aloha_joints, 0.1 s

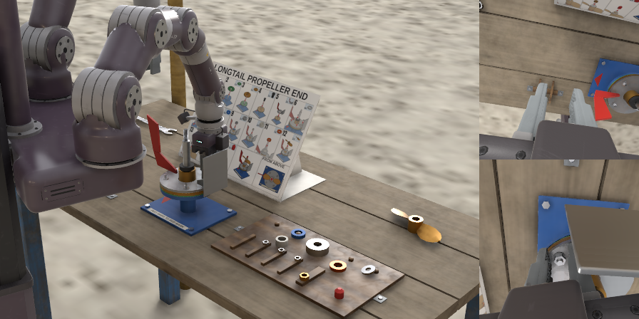R joints -40 56 34 55 0 35 99, 427 120 104, 0 0 -100, -86 -51 0, 24. L joints 33 28 11 100 0 41 -18, 401 414 307, 0 0 -100, 26 -96 0, 30. Torso joints 857. Base. Camera -368 -1420 945, 45 79 -42, 87 -50 0
[0.582, 0.492, 0.190, 1.745, 0.000, 0.711, -0.317, 0.32, -0.698, 0.971, 0.595, 0.952, 0.003, 0.618, 1.727, 0.25, 0.857, 0.000, 0.000, 0.000]

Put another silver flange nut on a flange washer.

[0.582, 0.490, 0.191, 1.746, 0.001, 0.710, -0.317, 0.32, -0.700, 0.931, 0.599, 0.977, 0.002, 0.629, 1.728, 0.25, 0.857, 0.000, 0.000, 0.000]
